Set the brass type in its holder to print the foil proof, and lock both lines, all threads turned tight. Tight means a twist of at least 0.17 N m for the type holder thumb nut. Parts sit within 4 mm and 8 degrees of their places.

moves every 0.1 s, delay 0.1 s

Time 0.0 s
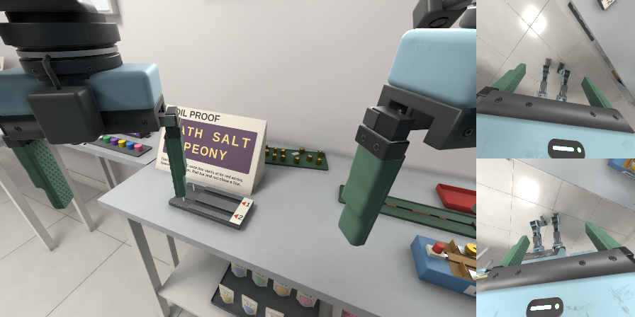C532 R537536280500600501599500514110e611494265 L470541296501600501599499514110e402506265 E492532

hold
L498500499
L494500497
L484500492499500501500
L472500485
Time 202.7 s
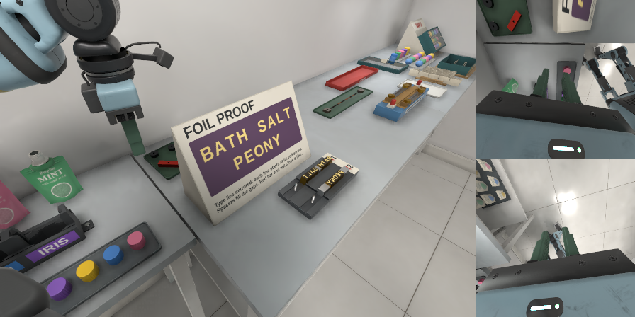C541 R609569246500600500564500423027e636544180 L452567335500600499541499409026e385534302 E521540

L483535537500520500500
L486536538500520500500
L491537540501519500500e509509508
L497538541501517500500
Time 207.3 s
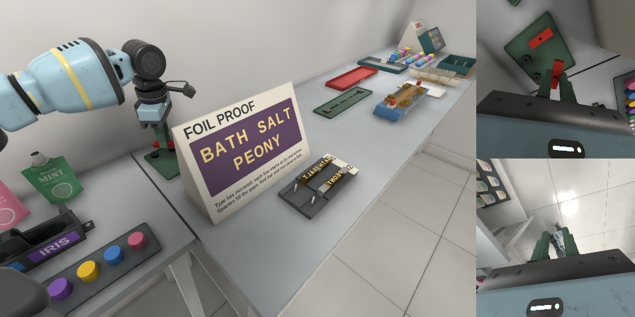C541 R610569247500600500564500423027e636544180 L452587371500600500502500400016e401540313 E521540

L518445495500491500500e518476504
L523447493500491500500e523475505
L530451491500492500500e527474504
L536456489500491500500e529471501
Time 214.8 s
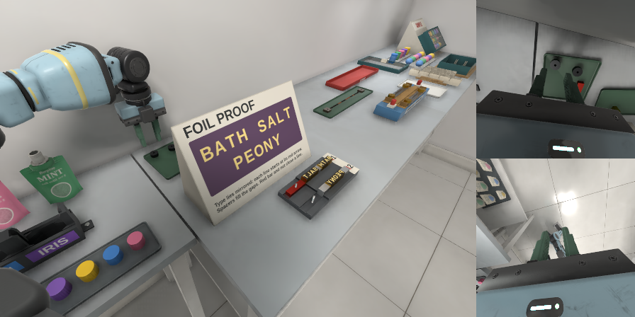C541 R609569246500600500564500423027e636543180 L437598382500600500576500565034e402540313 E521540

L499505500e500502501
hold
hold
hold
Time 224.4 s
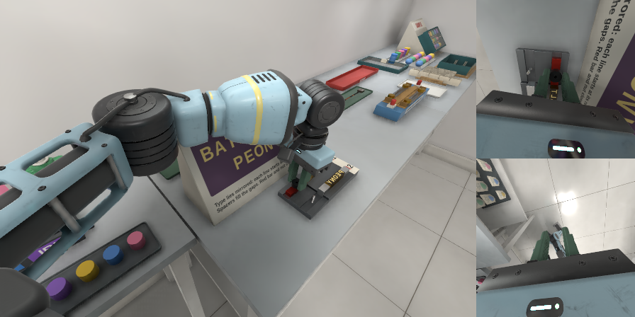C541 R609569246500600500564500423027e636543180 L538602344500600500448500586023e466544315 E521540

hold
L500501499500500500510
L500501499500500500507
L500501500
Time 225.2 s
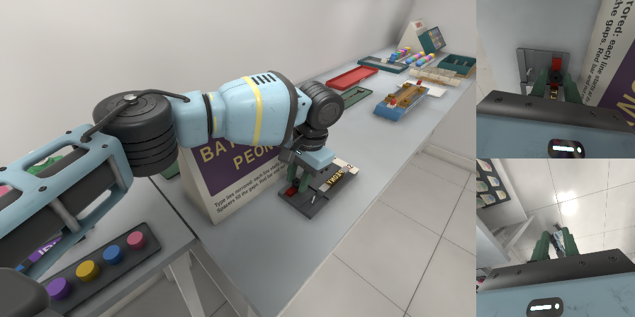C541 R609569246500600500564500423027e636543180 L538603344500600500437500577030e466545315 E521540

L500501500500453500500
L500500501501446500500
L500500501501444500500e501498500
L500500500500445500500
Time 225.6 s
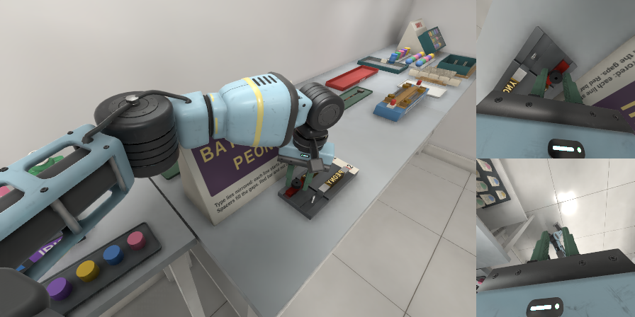C541 R609569246500600500564500423027e636543180 L538603344500600500401500512030e467544315 E521540

L500499500500445500500
L500500500501444500500e500498500
L500500500501444500500
L500500500500445500500
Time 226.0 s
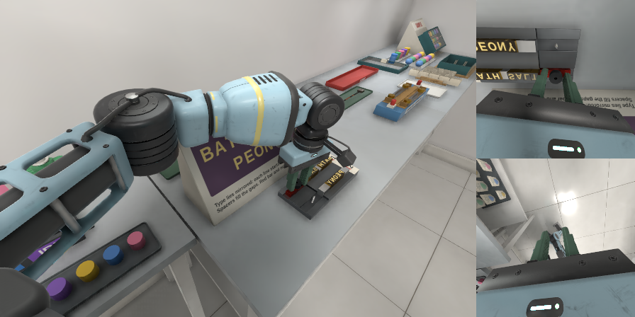C541 R609569247500600500564500423027e636543180 L538603344500600500425500434030e467544315 E521540

L500500500500445500500e502498500
L500500500501444500500
L500499500501444500500
L499500500500444500500e500498500
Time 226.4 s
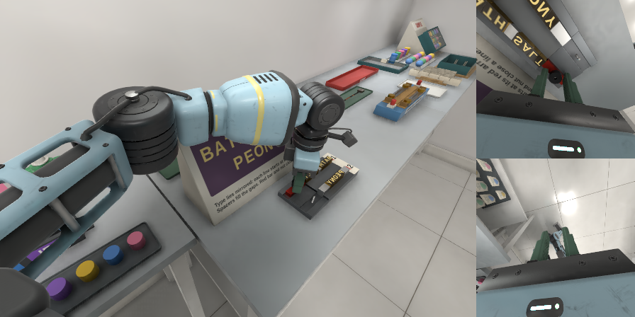C540 R609569246500600500564500423027e636543180 L538603344500600500498500400030e467544315 E521540

L499500501500445500500
L500500500500445500500
L500501499500445500500e501497500
L500500500501444500500
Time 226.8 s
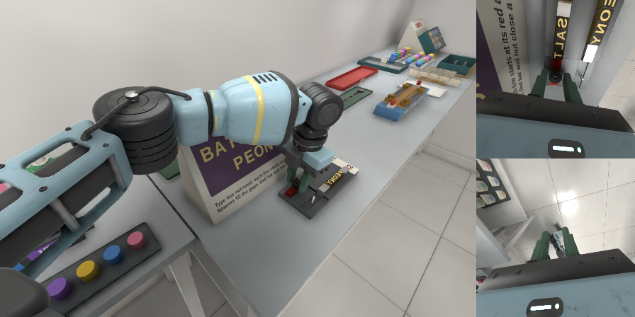C541 R609569247500600500564500423027e636543180 L538603344500600500565500424030e467543315 E521540

L500499500501444500500
L500500500500445500500e502498500
L500500500500445500500
L500500500501444500500
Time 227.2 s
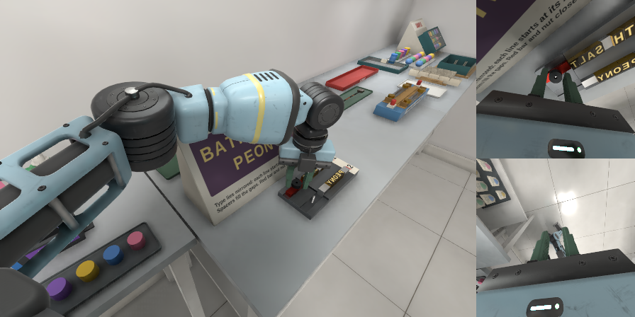C541 R609569246500600500564500423027e636543180 L538603344500600500600500508030e467542315 E521540

L500500500501445500500e501497500
L500500500500445500500
L500500500500444500500
L500501500500450500500e499497499
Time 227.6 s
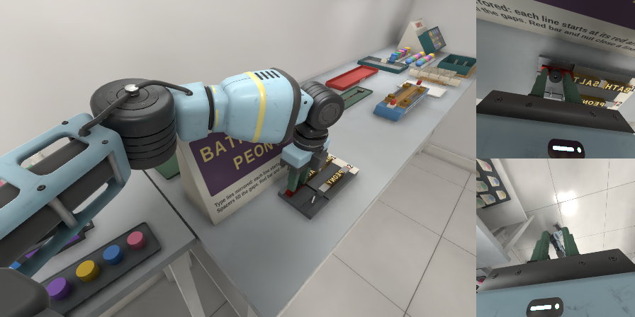C540 R609569246500600500564500423027e636543180 L538603344500600500561500579030e467541315 E521540

L500500500501460500500
L500499500501474500469
L500501500500489500500
hold
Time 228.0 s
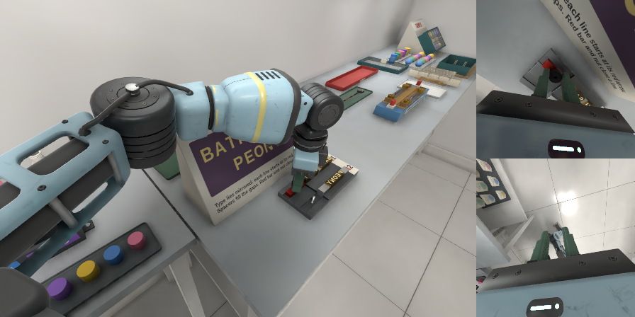C541 R609569247500600500564500423027e636543180 L538603344500600500524500597023e467540315 E521540

L500500500500500500500
L500500500500507500500
L500500500500521500500
L499500500499536500500
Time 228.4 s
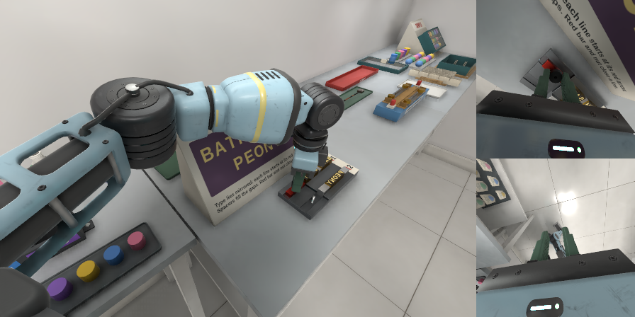C541 R610569247500600500564500423027e636543180 L538603344500600500537500593023e467541315 E521540

L499500500499547500500e499499500
L499500500499553500500
L500500500499555501500
L500500500499556501500
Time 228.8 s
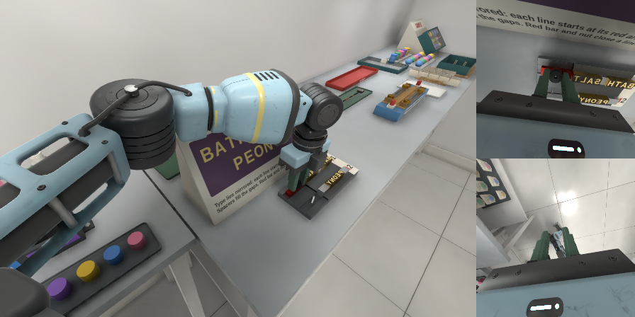C540 R610569247500600500564500423027e636543180 L538603344500600500586500551023e467541315 E521540

L500500500499556500500e500501500
L500500500499555500500
L500501500500556500500
L500501500500556500500e499501500
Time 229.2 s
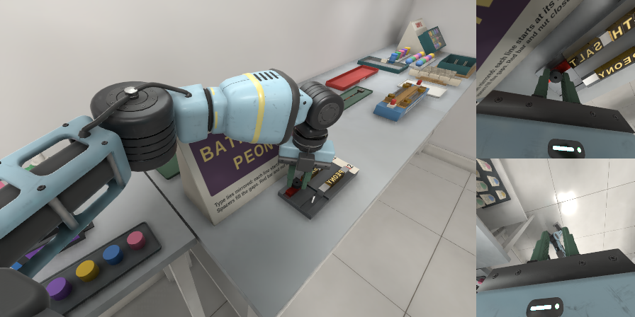C541 R609569246500600500564500423027e636543180 L538603344500600500592500460023e466542315 E521540

L500501500499556500500
L500501500499556500500
L501501500499556500500e500501499
L501501500499556500500
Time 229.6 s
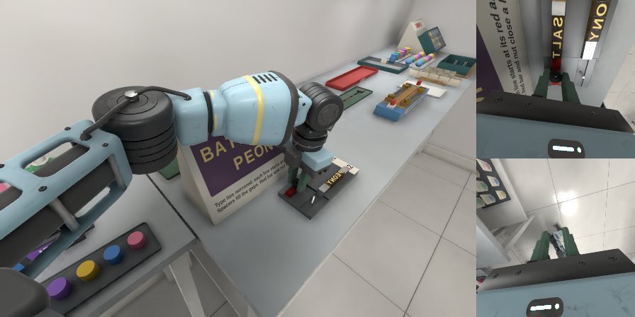C540 R610569247500600500564500423027e636543180 L538603345500600500531500405023e467543315 E521540

L501501500499555500500
L501501500499555500500
L501501500499556500500e501501500
L501501500499556500500
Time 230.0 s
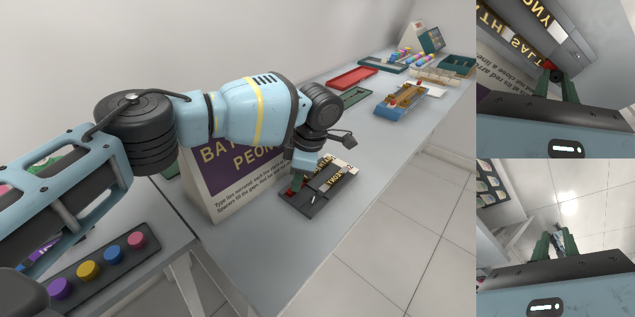C540 R610569246500600500564500423027e637543180 L538603345500600501450500413023e467544315 E521540

L501501499499556500500
L501501499499556500500e501500500
L501501499499556500500
L501501499499556500500
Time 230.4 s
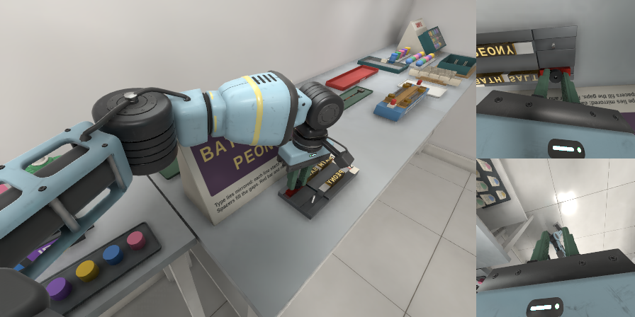C541 R609569246500600500564500423027e636543180 L538603345500600501405500469023e466544315 E521540

L501501499499556501500e502501499
L500501499499555501500
L500501499499556500500
L500501499499550500500e501499500
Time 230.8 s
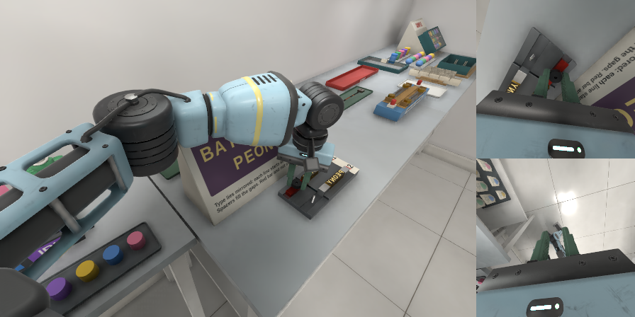C541 R609569246500600500564500423027e636543180 L538603345500600501419500559023e466545315 E521540

L500501499499540501500
L500501499499526500500
L500501499499512500500
hold
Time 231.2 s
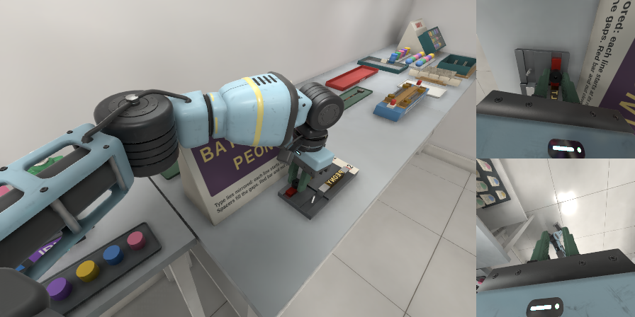C541 R609569246500600500564500423027e636543180 L538603345500600500450500586023e467545315 E521540

hold
L500501499500500500510
L500501499500500500507
hold
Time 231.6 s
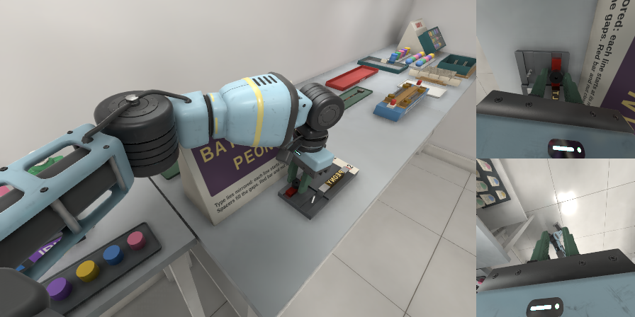C541 R609569246500600500564500423027e636543180 L538603344500600500450500587033e467545315 E521540

hold
L500500500500497500500
L500500500500485500500
L500500500500472500500
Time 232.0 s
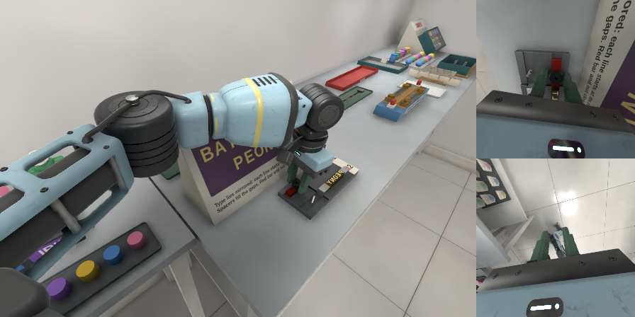C541 R609569246500600500564500423027e636543180 L538603344500600500442500581030e467545315 E521540

L500500500500459500500
L500500500500449500500e501497500
L500500500501445500500
L500499501501445500500
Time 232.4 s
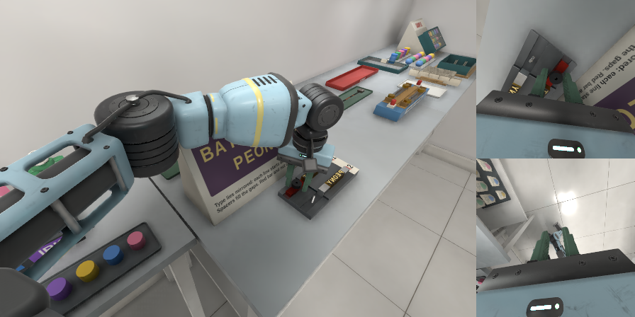C541 R609569246500600500564500423027e636543180 L538603344500600500403500524030e467544315 E521540

L500500500500445500500
L500500500500445500500e502497500
L500500500501444500500
L500500500501444500500
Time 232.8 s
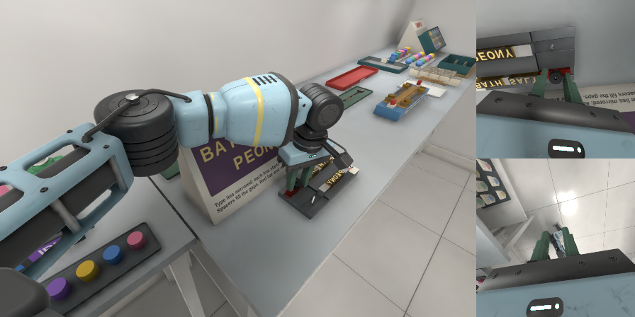C541 R609569246500600500564500423027e636543180 L538603344500600500417500444030e467544315 E521540

L500500500500445500500e502499500
L500500501500445500500
L500500501501444500500
L499500500500444500500e499496500
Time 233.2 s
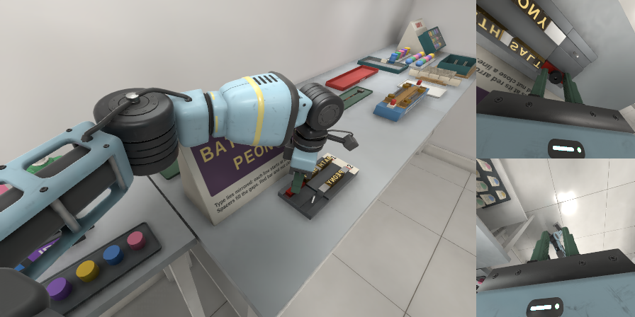C541 R609569247500600500564500423027e636543180 L538603345500600500486500401030e467544315 E521540

L500500500500445500500
L500499500501445500500
L500501499500445500500
L499500500500444500500e500497500
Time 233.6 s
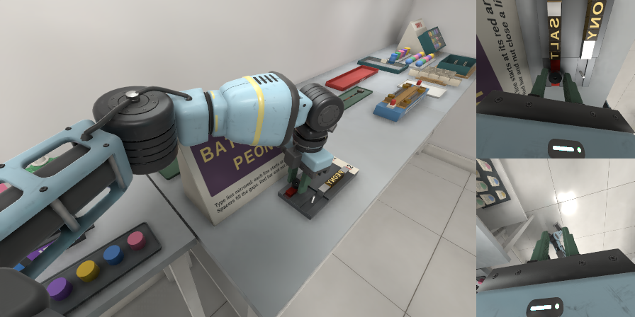C541 R609569247500600500564500423027e636543180 L538603344500600500564500423030e467544315 E521540

L499500500500444500500
L500499500501445500500
L500501500501445500500e500497500
L501500500500445500500
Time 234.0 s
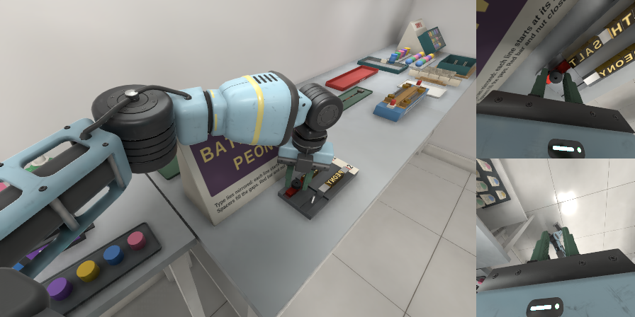C541 R609569246500600500564500423027e636543180 L538603344500600500600500496030e467542315 E521540

L500500500500444500500
L500500500500444500500e502498500
L500500500501444500500
L500499500501446500500
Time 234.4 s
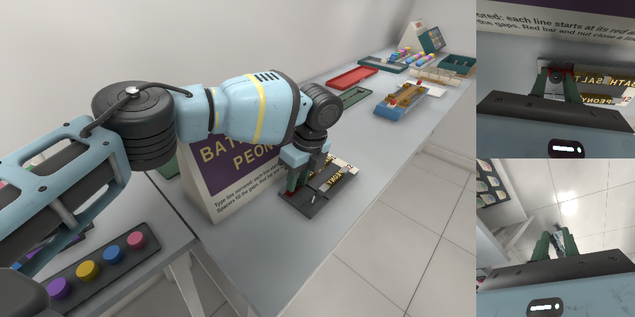C541 R609569246500600500564500423027e636543180 L538603344500600500570500572030e467541315 E521540

L500500500500455500500e499497499
L500500500500466500469
L500500500500482500500
L500501500500494500500
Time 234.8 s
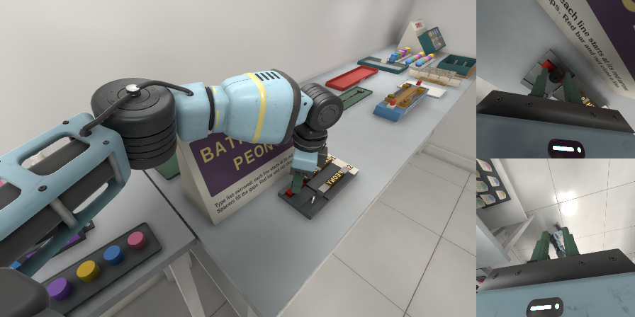C540 R610569247500600500564500423027e636543180 L538603345500600500526500597024e467541315 E521540

hold
L500501500500503500500
L500501500500514500500
L500501500500528500500
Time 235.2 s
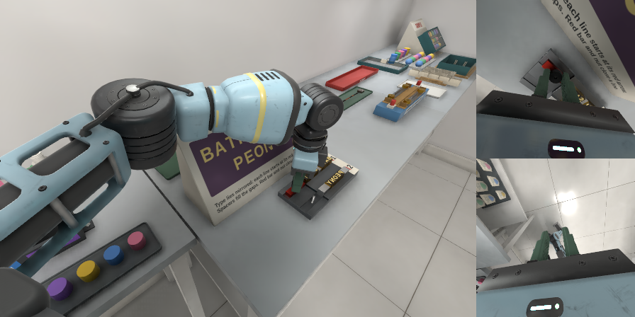C540 R610569247500600500564500423027e636543180 L538603345500600500533500594023e467541315 E521540

L500501500500542500500
L500501500499551500500e501501500
L500501500499555500500
L500501500499556500500
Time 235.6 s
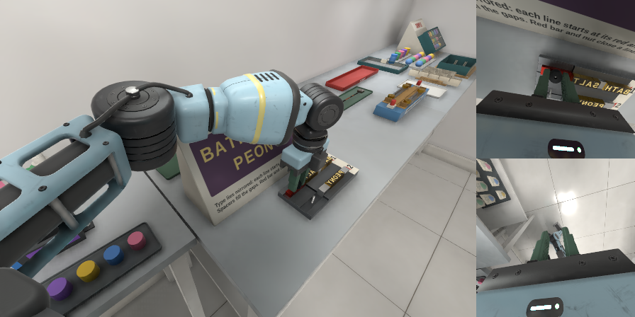C540 R610569247500600500564500423027e636543180 L538603345500600500581500559023e467542315 E521540

L500501500499556500500e500501500
L500501500499556500500
L500501500500556500500
L500501500500555500500e499501500
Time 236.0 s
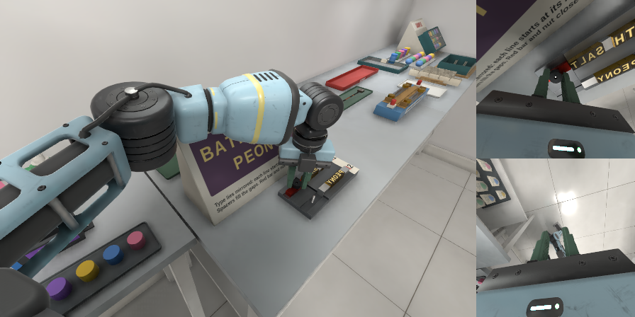C540 R609569246500600500564500423027e636543180 L538603344500600500595500468023e467542315 E521540

L500501500499555500500
L500501500499556500500
L500501500499556500500
L500501500499555500500e501500500
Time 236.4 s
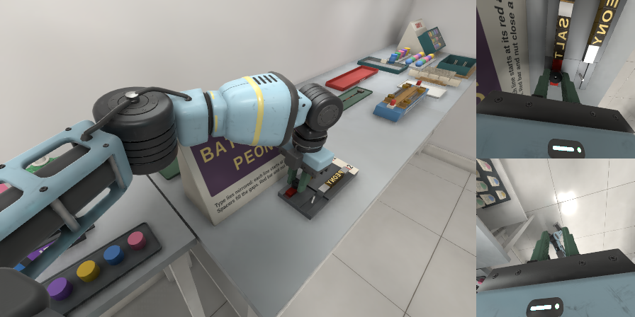C540 R610569247500600500564500423027e636543180 L538603345500600500550500413023e467544315 E521540

L500501500499555500500
L501501500499555500500
L501501500499556500500e500501499
L501501500499556500500
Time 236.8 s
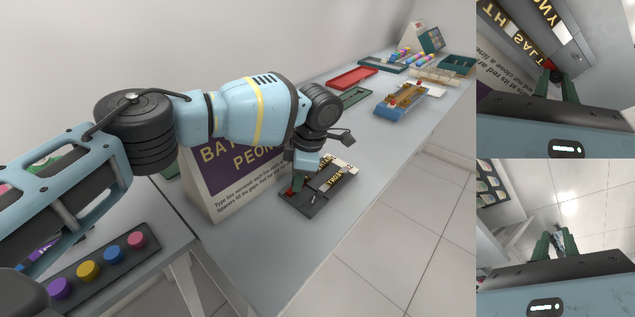C540 R610569247500600500564500423027e636543180 L538603345500600500469500405023e467544315 E521540

L501501500499556500500
L501501500499555500500
L501501499499555500500e501500500
L501501499499556500500
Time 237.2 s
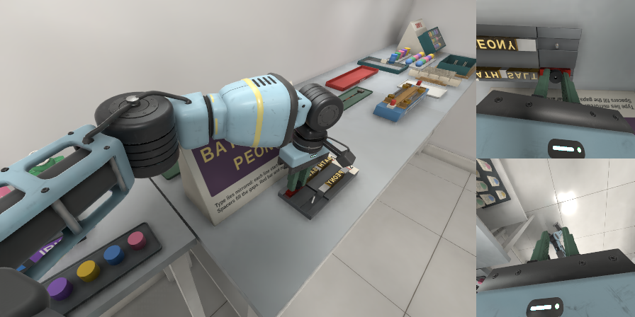C540 R610569246500600500564500423027e637543180 L538603345500600500405500468023e467545315 E521540

L500501499499556500500
L500501499499555500500e500500500
L500501499499555500500
L500501499499554500500
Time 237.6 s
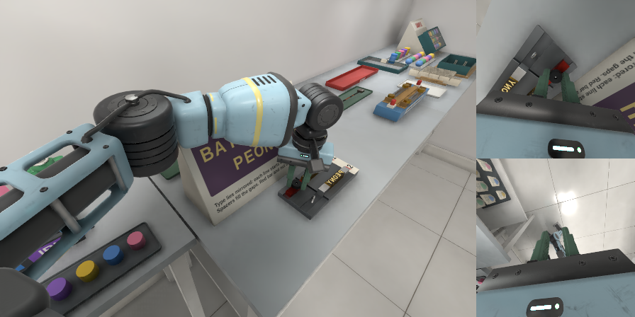C541 R609569247500600500564500423027e636543180 L538603345500600500408500540023e466545315 E521540

L500501499499546500500
L500501499499534500500e501499500
L500501499499519500500
hold
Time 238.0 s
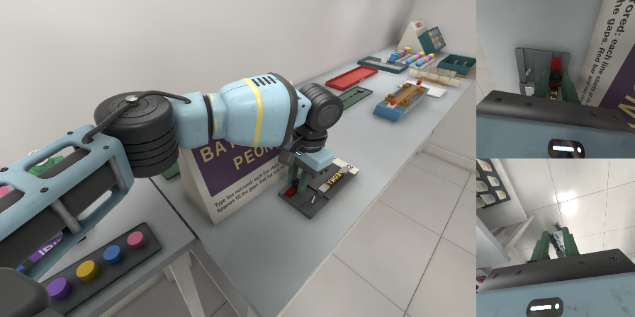C541 R609569246500600500564500423027e636543180 L538603345500600500449500586023e467545315 E521540

hold
L500501499500500500510
L500501499500500500507
hold
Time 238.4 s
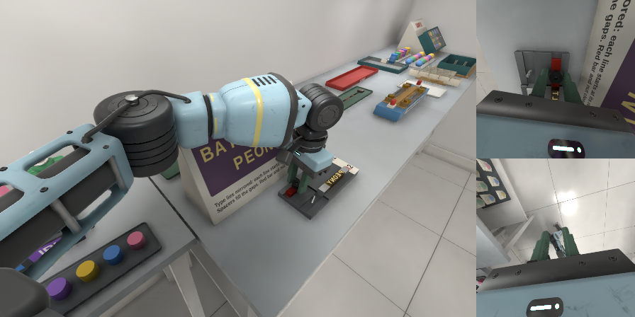C541 R609569246500600500564500423027e636543180 L538604344500600500450500586030e466545315 E521540

hold
L500500500500497500500
L500500500500485500500
L500500500500472500500
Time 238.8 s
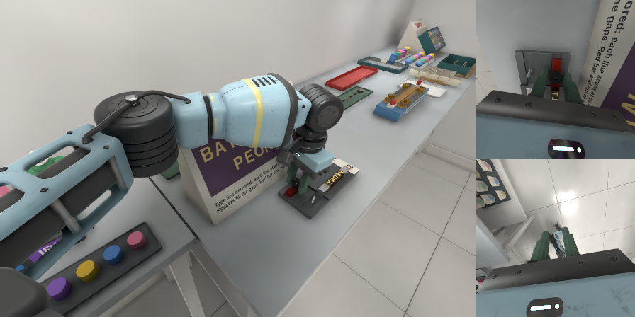C541 R609569246500600500564500423027e636543180 L538604344500600500442500581030e466545315 E521540

L500500501500459500500
L500500500500450500500e501498500
L500500500500445500500
L500499500501444500500
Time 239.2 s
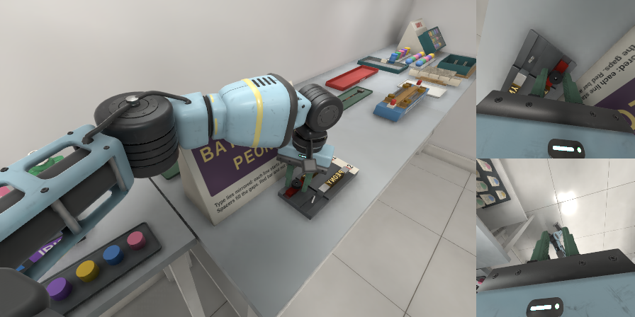C541 R609569246500600500564500423027e636543180 L538604344500600500403500524030e466545315 E521540

L500500500501445501500e501498499
L500500500500445500500
L501500500500444500500
L500501501501444500500e501498500
